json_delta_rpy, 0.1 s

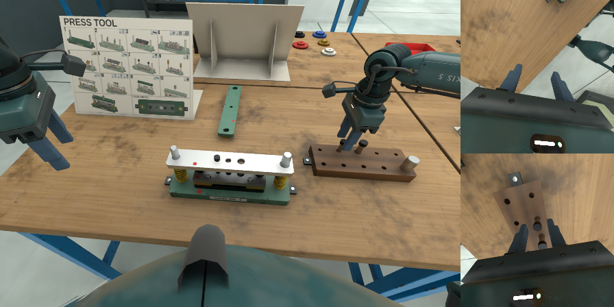R 492 -348 922, 0 0 -100, 99 -17 0, 39. L 398 271 1042, 0 0 -100, -96 -28 0, 60. Base. Head -5 48. Camera 108 -7 1324, 67 -6 -74, -9 -100 0

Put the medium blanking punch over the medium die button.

{"right": {"position": {"x": -0.2, "y": -0.1, "z": -0.5}, "grip": 0.00}}
